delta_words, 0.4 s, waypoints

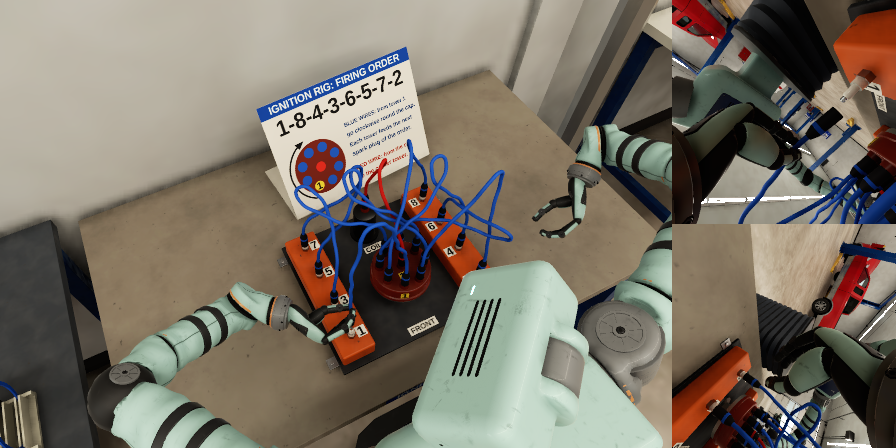R 416 894 599, -82 54 -17, 30 16 -94, 23, tips 13 22 105, 20 57 105, 5 57 105. L 1 875 389, 90 2 43, -43 -5 90, 2, tips 14 -26 105, 20 -41 105, 2 -39 105. Base. Camera 1052, -2 83 56, 100 3 0

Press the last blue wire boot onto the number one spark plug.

R right 0 tipaway 0 close 1t500499500i500500501m500500500 L right 1 down 8 near 5 close 2t501479493i496511496m502507496 B500500500
